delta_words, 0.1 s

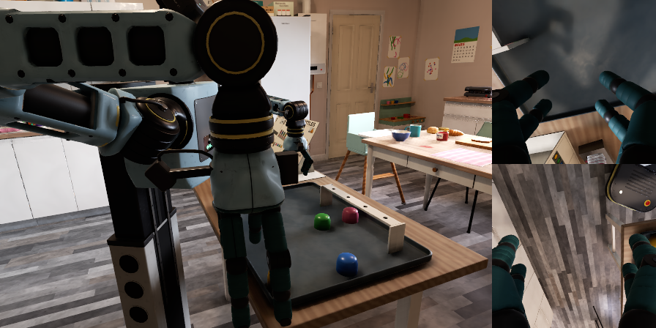R -6 199 274, 0 100 -1, -16 1 99, 112, tips 19 -66 131, 19 66 131, -19 66 131, -19 -66 131. L 163 354 1041, -1 100 1, -100 -1 -5, 52, tips 18 34 131, 19 -34 131, -19 -34 131, -19 33 131. Base. Camera 492, -1 29 96, 100 5 0

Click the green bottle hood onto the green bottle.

R right 0 tipaway 0t500500500i500500500m500500500r500500500 L right 28 down 14 near 83 tipnear 1 cw 14 open 1t500500500i500500500m500500500r500500500 B500500500
